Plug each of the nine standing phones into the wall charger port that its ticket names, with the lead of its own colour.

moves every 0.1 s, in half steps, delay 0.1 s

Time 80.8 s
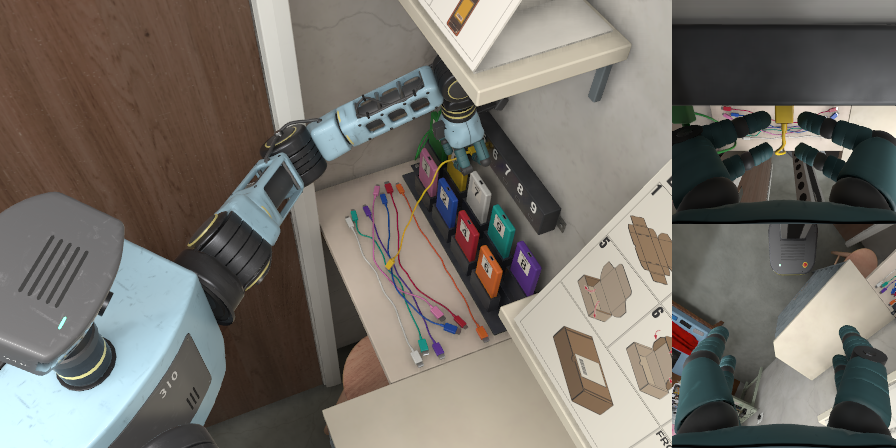C554 R468671278500600500549501587112t519434631i519566631m481566631r481434631e407639237 L544740462514599505534500406022t519519609i519481609m481481609r481519609e467714442

L468476487
L445476478e463518503
L430480474e448520504
L439486479e455512505
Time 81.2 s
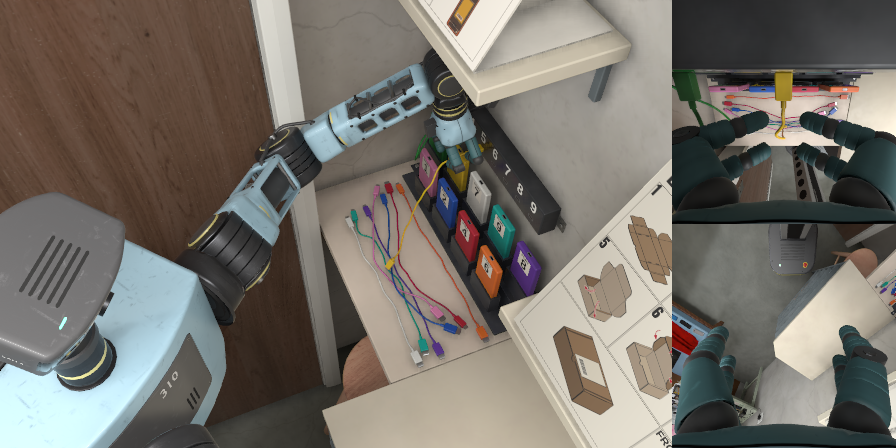C554 R468671278500600500549501587112t519434631i519566631m481566631r481434631e407639237 L539736460515599505534500406026t519521609i519479609m481479609r481521609e465715443

hold
hold
hold
hold
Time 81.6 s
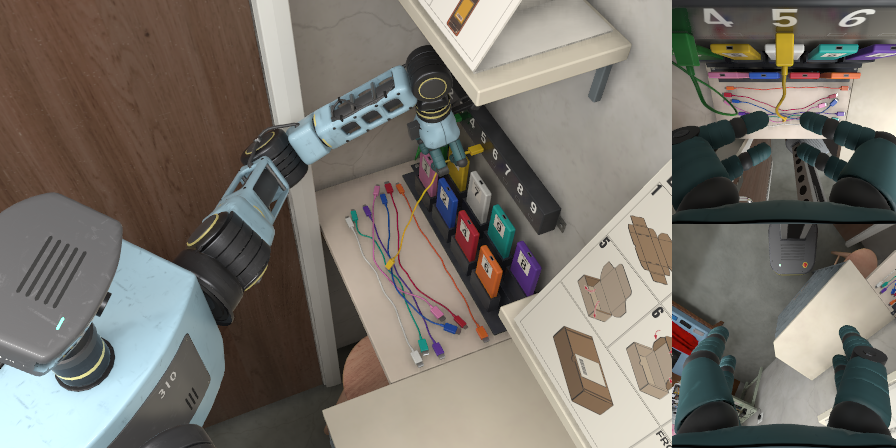C554 R468671278500600500549500587112t519434631i519566631m481566631r481434631e408639237 L533735458514599505534500406026t519521609i519479609m481479609r481521609e459717443

hold
L496496499
L492496497501504498500
L480496493503526495500
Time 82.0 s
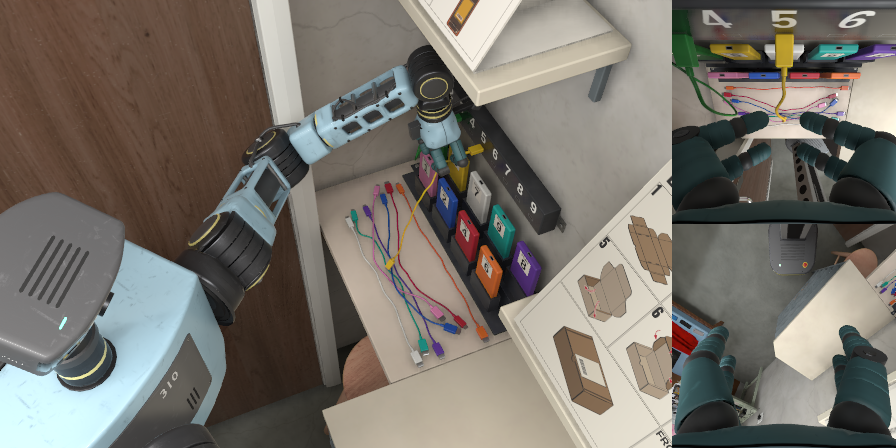C554 R468671278500600500549501587112t519434631i519566631m481566631r481434631e407639237 L533735458514599505534500406026t519521609i519479609m481479609r481521609e459717443

L465500487509552491500
L453514483513576485500
L448530483520592480500
L448546483525600476500e395548471
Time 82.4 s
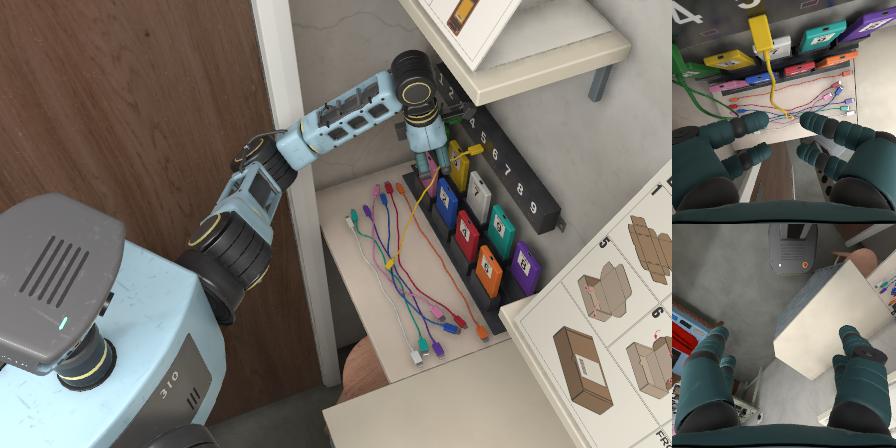C554 R468671278500600500549501587112t519434631i519566631m481566631r481434631e408639237 L529736456521598505506504400026t519521609i519479609m481479609r481521609e453720442

L451560482530604475500e388546461
L454568482537602475500
L455574480544600477500e399556435
L459580478551598480500e403554426
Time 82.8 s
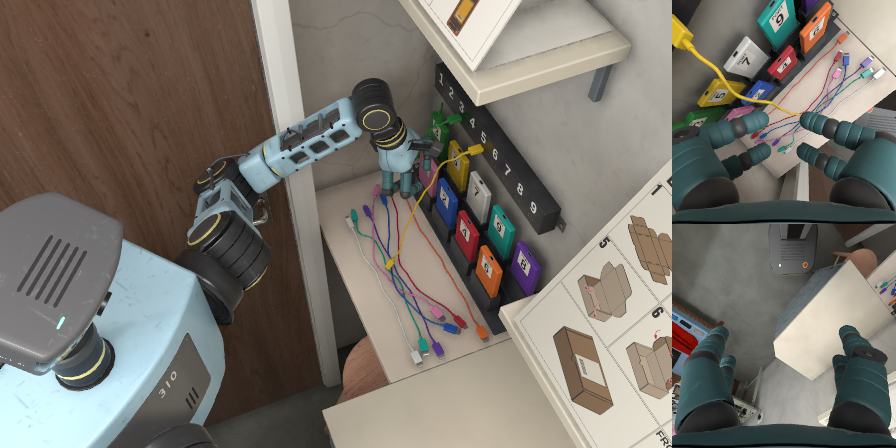C554 R468671278500600500549501587112t519434631i519566631m481566631r481434631e408639237 L522746453538593505454524415026t519521609i519479609m481479609r481521609e436728437

L460582476558594485500e415558412
L463586476566590491500e417540413
L464586474572586495500e424534411
L467586474576582503500e427520416
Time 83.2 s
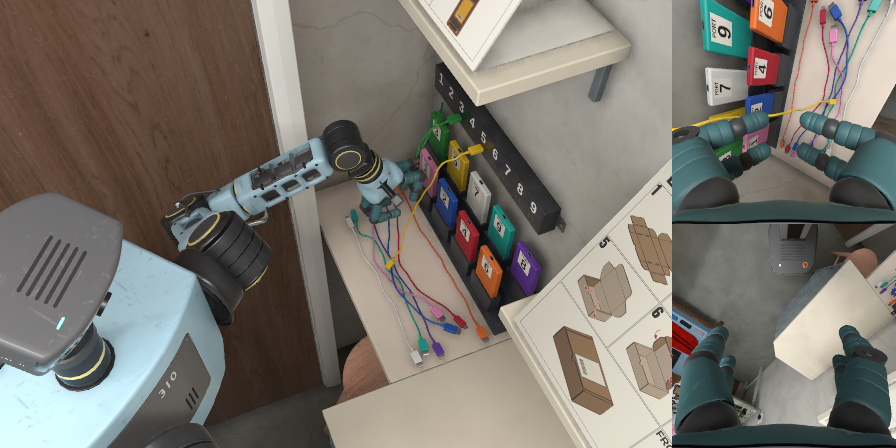C554 R468671278500600499549501587112t519434631i519566631m481566631r481434631e408639237 L516760450550586512423550460026t519521609i519479609m481479609r481521609e421736424

L469584475580578508500e436516417
L471584475583572515500e446510424
L474582474585568522500e452500436
L476580475588564528500e462494453
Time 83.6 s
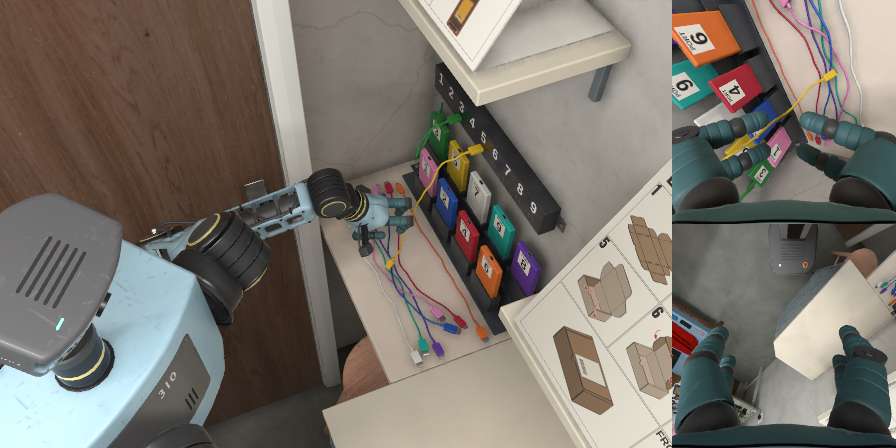C554 R468671278500600499549501587112t519434631i519566631m481566631r481434631e408639237 L511774447554580527416550519026t519521609i519479609m481479609r481521609e410739411

L479580478589560537500
L484582481589554541500
L489582485586548545500
L499578494574536538500
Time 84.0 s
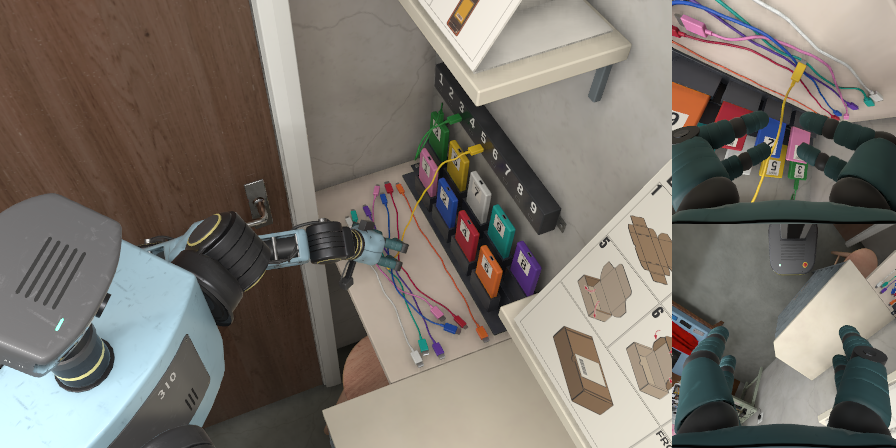C554 R468671278500600500549500587112t519434631i519566631m481566631r481434631e408639237 L508787444551571548423513563026t519521609i519479609m481479609r481521609e405739404

L507572505559524528500
L514558515537512517500
L514540518
L511522515
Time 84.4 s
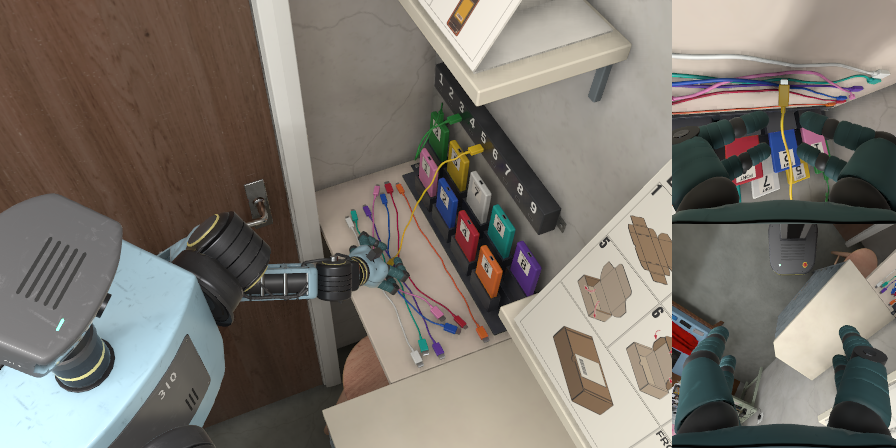C554 R468671278500600500549500587112t519434631i519566631m481566631r481434631e408639237 L509798445548562562433480572026t519521609i519479609m481479609r481521609e409744400

hold
hold
hold
hold
hold
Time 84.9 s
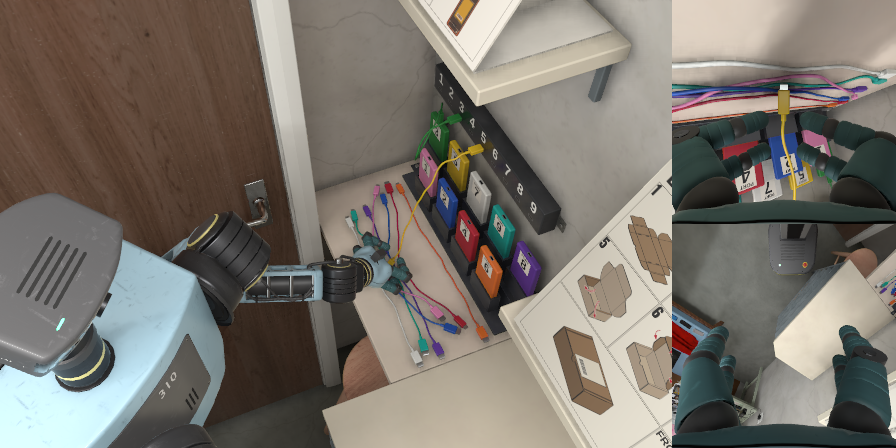C554 R468671278500600500549500587112t519434631i519566631m481566631r481434631e408639237 L510800447548561563434479572026t519521609i519479609m481479609r481521609e411746401

hold
L500500503
hold
L500500500
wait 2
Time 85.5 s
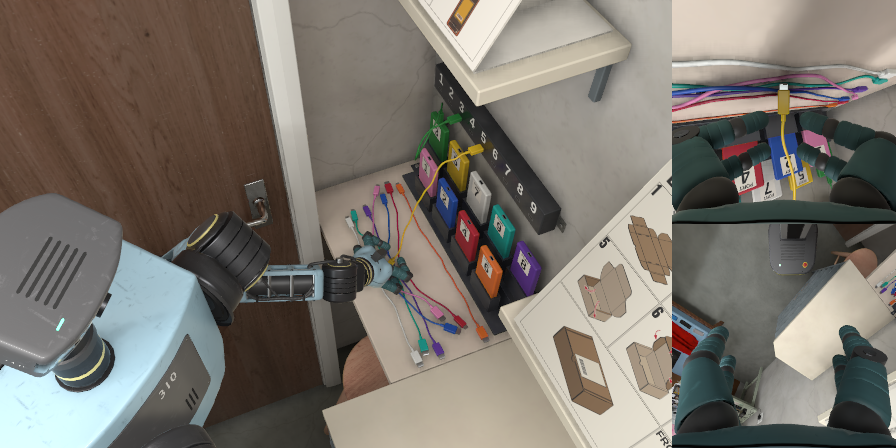C554 R468671278500600500549500587112t519434631i519566631m481566631r481434631e408639237 L511800447548561563433479572026t519521609i519479609m481479609r481521609e412746401

hold
L504506508501502498500
L508514516502504497500
L515520523
L517522524t500499500
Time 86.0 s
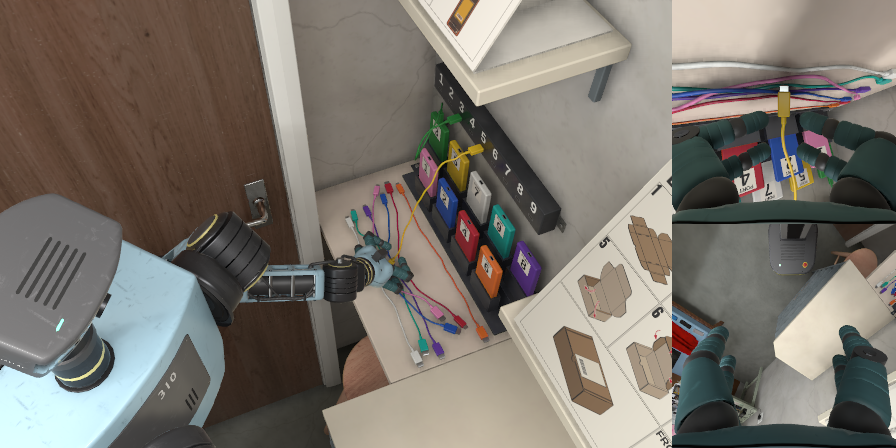C554 R468671278500600500549500587112t519434631i519566631m481566631r481434631e408639237 L512802448549560563434479572026t519521609i519479609m481479609r481521609e412746401

L516518522t500497499i500504498m500504498r500495498
L511516515t500498500i500502500m500502500r500498500
L507508510t500497498i500506497m500506497r500494497
Lt500500501i500500501m500500501r500500501
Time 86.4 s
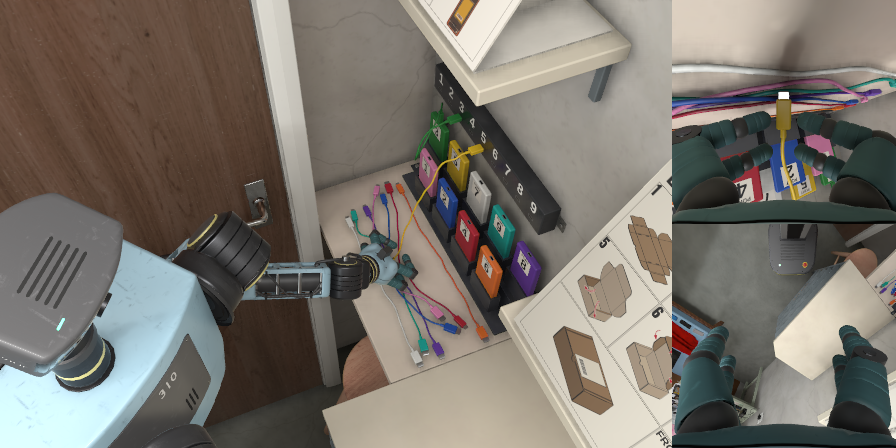C554 R468671278500600500549500587112t519434631i519566631m481566631r481434631e408639237 L515805452550560563434479572020t519519608i519482608m481482608r481518608e416748403

Lt500500501r500501501
Lt500496501i500504501m500504501r500496501
hold
Lt500495500i500505500m500505500r500495500
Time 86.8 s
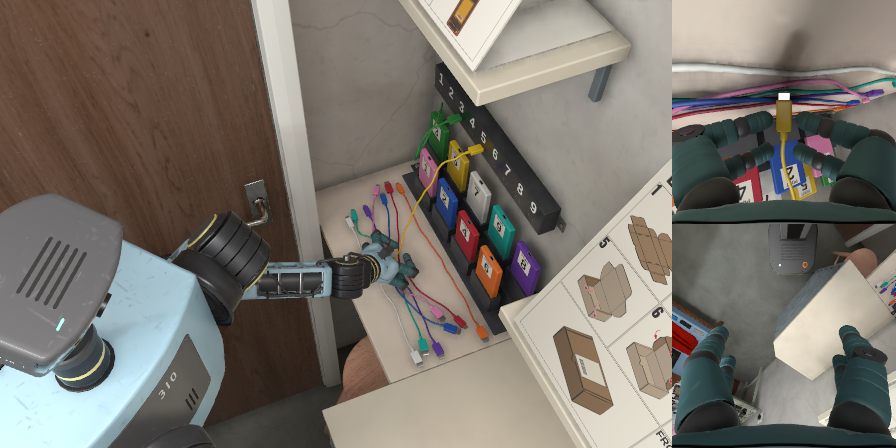C554 R468671278500600500549500587112t519434631i519566631m481566631r481434631e408639237 L515805452550560563434479572016t519516609i519484609m481484609r481516609e416748404

Lt500495500i500505500m500505500r500495500
Lt500495500i500505500m500505500r500495500
Lt500501500i500499500m500505500r500495500
Li500499499m500505500r500495500
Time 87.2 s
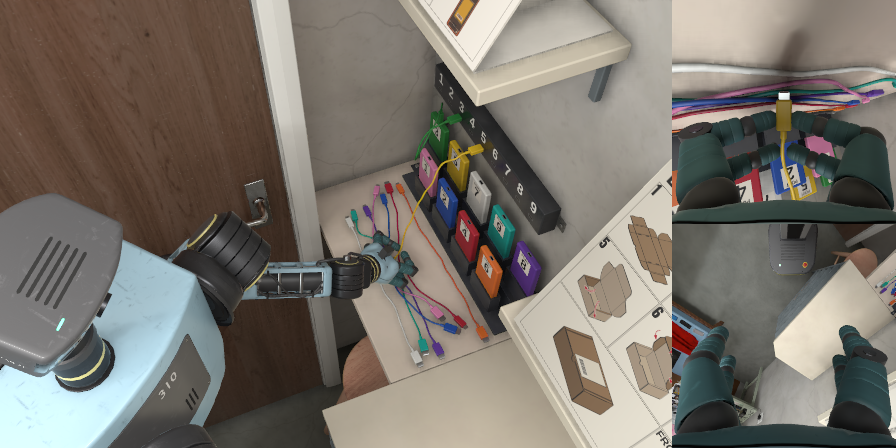C554 R468671278500600500549500587112t519434631i519566631m481566631r481434631e408639237 L515805452550560563434479572009t519512610i519487610m481490609r481510609e416748404

Lm500505500r500495500
Lt500496498i500505497m500502498r500498498
Lt500491494i500513492m500509492r500491492
Lt500487490i500518485m500515485r500485485
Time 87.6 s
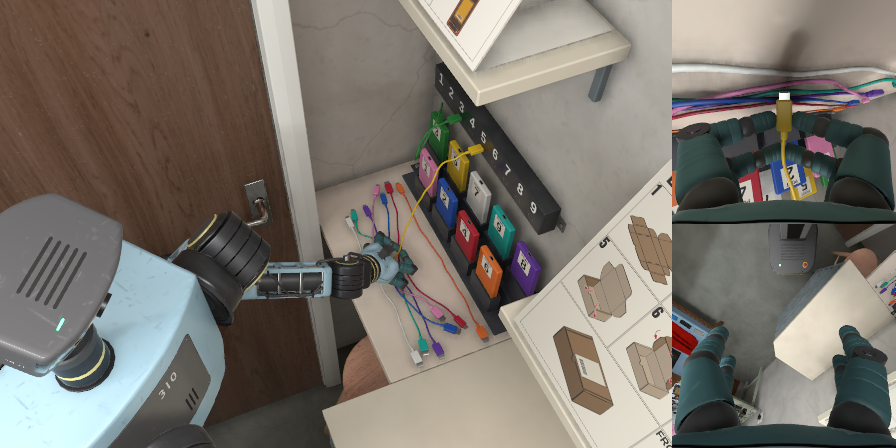C554 R468671278500600500549500587112t519434631i519566631m481566631r481434631e408639237 L515805452550560563434479572009t519513609i519487609m481493609r481506609e416748404

Lt500487489i500519483m500516484r500484484
hold
L498496499t500488491m500515486r500485486
L498492499
